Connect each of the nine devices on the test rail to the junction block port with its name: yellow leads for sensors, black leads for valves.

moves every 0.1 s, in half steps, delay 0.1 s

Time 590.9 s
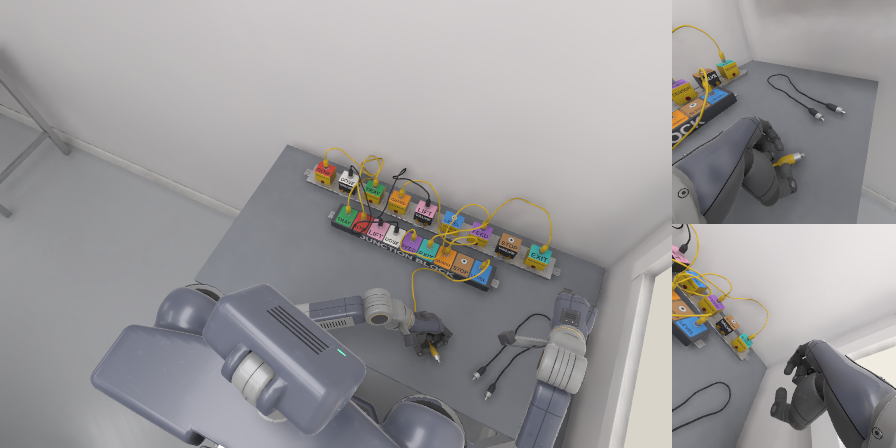C561 R618749325539590516529471591011t518528607i517565608m506544574r490540566l478539560e577756233 L556807320520586454409500459010t517471606i517435608m506457574r490460566l478461560e444777328

L498516499
L498508500
L498502500
hold
Lt500500501
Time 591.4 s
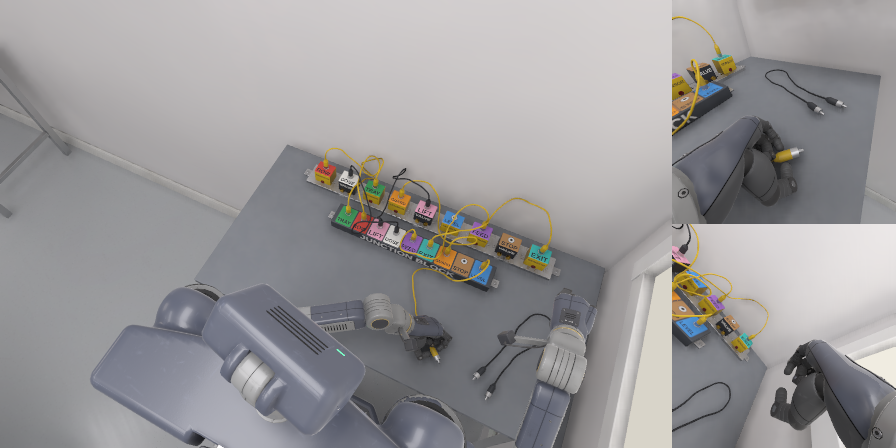C561 R618749325539590516529471591011t518528607i517565608m506544574r490540566l478539560e577756233 L556809320521586454409500458010t518471606i518435607m506457574r490460566l478461560e443777327

Li500499501
Lt500496501i501503501
Lt500495500i501504500
Li500505500
Li500505500
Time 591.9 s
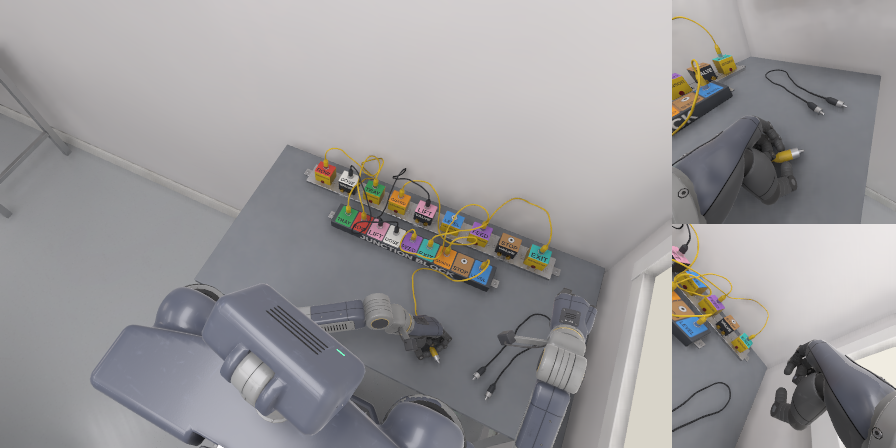C561 R618749325539590516529471591011t518528607i517565608m506544574r490540566l478539560e577756233 L556809320521586454409500458005t518468606i518438608m506457574r490460566l478461560e443777327

Lt499502500i500502500
Lt500497498i501505498m500500499r500500499l501499499
Lt501491496i502510495m500500497r500500497l501500497
Lt501486493i502513492l501500497
Li502513493m500500497r500500497l501500497
